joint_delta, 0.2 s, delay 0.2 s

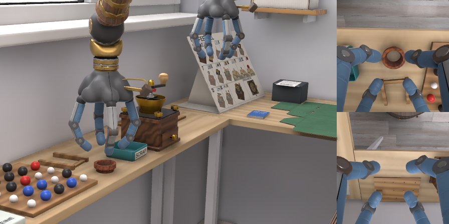R joints 62 60 -114 131 52 -93 36, 438 -165 248, 0 0 -100, 78 62 0, 69, tips 0 -44 179, 45 0 179, 0 44 179, -45 0 179. L joints 56 72 -130 94 65 -54 0, 573 342 70, 0 0 -100, -62 78 0, 64, tips 0 42 178, 42 0 178, 0 -42 179, -42 0 178. Torso joints 544. Camera 7 1529 461, 32 -92 -23, -94 -33 4

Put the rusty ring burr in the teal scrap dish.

R499500500500500499501499t500500500i500500500m500500500r500500500 L496463494453486515481499t500500500i500500500m500501500r500500500
